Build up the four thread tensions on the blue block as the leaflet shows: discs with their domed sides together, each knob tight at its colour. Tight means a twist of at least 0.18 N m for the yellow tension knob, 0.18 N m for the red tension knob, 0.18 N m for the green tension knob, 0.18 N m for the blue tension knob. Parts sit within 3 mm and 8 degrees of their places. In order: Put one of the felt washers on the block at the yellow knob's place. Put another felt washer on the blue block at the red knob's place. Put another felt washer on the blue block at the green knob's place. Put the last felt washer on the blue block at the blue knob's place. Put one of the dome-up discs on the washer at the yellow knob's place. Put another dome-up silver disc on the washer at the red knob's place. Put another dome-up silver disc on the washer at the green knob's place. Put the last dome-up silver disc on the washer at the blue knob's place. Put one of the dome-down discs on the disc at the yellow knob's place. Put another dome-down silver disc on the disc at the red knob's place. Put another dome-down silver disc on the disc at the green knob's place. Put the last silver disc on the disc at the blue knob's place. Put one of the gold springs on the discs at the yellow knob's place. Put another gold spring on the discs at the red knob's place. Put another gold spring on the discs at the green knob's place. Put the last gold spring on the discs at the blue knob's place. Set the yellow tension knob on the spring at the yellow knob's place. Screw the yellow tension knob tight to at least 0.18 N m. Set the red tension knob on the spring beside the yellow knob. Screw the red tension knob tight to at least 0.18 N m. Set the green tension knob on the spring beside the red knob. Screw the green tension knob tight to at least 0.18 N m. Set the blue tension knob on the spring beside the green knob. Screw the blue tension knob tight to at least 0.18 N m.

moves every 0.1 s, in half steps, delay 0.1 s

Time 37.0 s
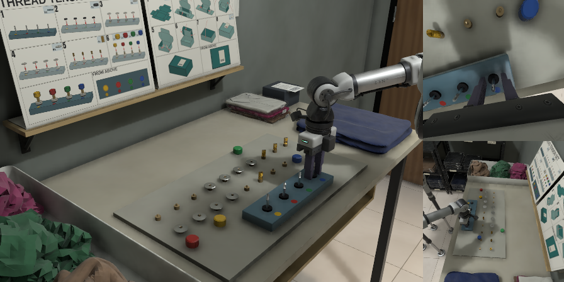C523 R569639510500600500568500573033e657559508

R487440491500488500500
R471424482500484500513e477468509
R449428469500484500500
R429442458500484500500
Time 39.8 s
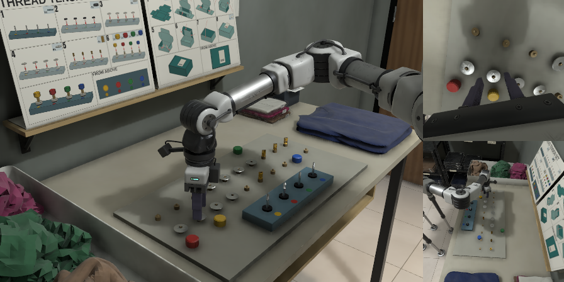C523 R495643466500600500513500599046e569564515

R500514500
R500506500
hold
hold
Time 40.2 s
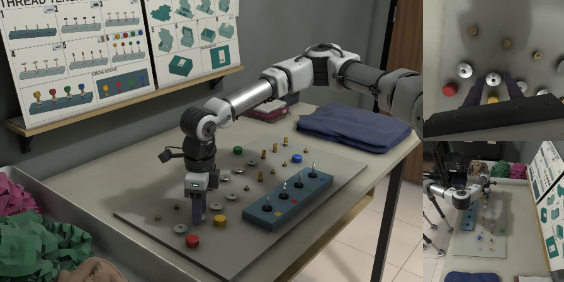C523 R495645466500600500513500599032e569565514

hold
hold
R500500500500500500494
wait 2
R502486501
R506470501
R531462501
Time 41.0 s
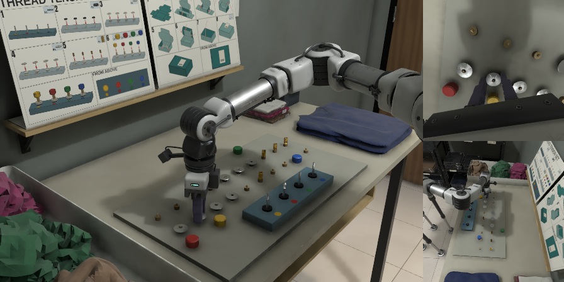C523 R495644466500600500513500599031e569564515

R559458504
R583458505
R595460504e585478527
R599462505e590480522
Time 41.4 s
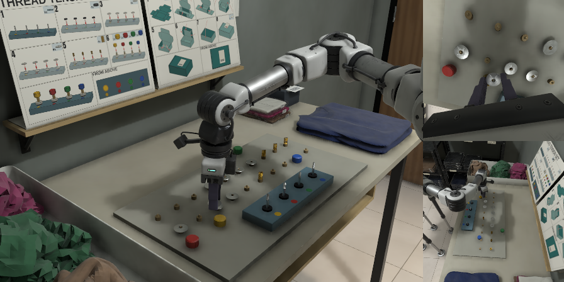C523 R506635467500600500513500599031e579558518

R598468506e591478516
R589478506e585480511
R574486505e571486506
R548500503e546492502
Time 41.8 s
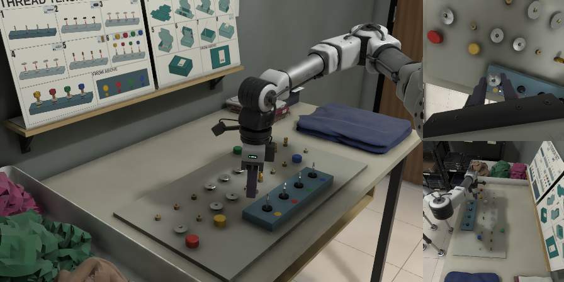C523 R527628468500600500513500599031e599554522

R527508501e524500501
hold
R504502502
R500502500
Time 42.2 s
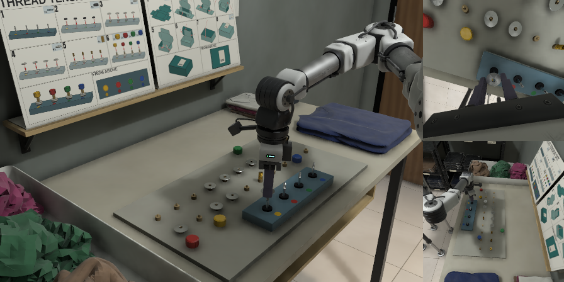C523 R534629469500600500513500599031e606553522

hold
hold
R502504501
R502508501
